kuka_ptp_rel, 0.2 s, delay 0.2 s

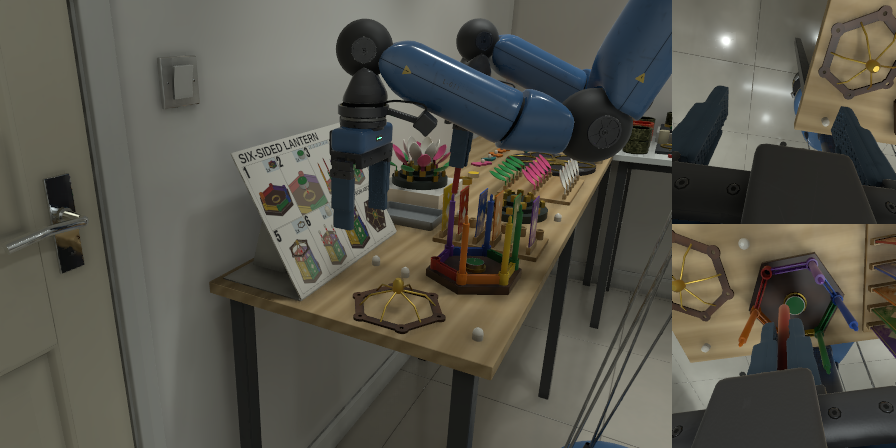R joints -36 18 97 0 -110 36, 460 60 238, 6 4 -100, 0 -100 -4, 11. L joints 27 18 97 0 -114 -27, 483 418 235, 0 0 -100, 0 -100 0, 94. Torso joints 832. Base. Camera 126 1092 489, 48 -81 -34, -86 -51 0

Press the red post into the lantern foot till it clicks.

R: PTP_REL {A1 -0.40, A2 1.90, A3 -9.61, A4 -0.15, A5 6.06, A6 -0.09}
R: GRIP(0.0)
L: PTP_REL {A1 -0.02, A2 -0.04, A3 0.09, A4 -0.01, A5 -0.04, A6 0.02}
